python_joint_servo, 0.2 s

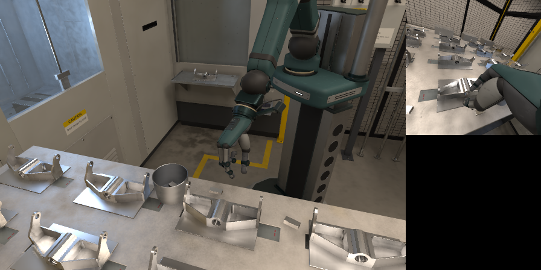R joints -31 35 106 -7 32, 589 350 1006, 4 39 -92, 99 10 8, 12, tips 15 28 125, 15 65 126, 6 44 74. Torso joints 693. Camera 887 782 1453, -36 -76 -54, -89 45 -4
arm.servo_j([-0.536, 0.610, 1.847, -0.129, 0.558])
arm.gripper.move(0.012)
arm.move_thumb(0.015, 0.028, 0.125)
arm.move_index(0.015, 0.065, 0.126)
arm.move_middle(0.006, 0.044, 0.074)
torso.move(0.693)

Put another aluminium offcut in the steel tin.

arm.servo_j([-0.584, 0.601, 1.932, -0.263, 0.739])
arm.move_index(0.016, 0.065, 0.126)
